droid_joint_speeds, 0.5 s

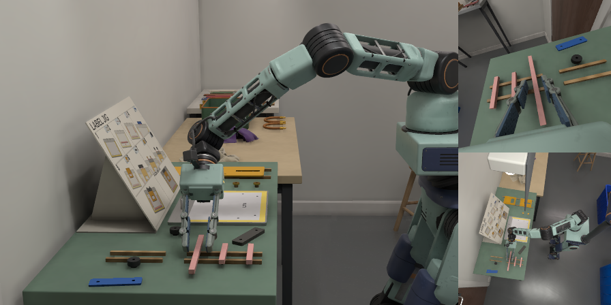R joints -40 74 -42 76 -74 -78 -131, 592 375 34, -1 78 -63, 100 1 0, 36. Torso joints 417. Base. Camera 424 1607 514, 8 -97 -23, -100 -7 -2

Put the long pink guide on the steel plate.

[0.00, 0.00, 0.00, 0.00, 0.00, 0.00, 0.00, 1.00, 0.000, 0.000, 0.000, 0.000]
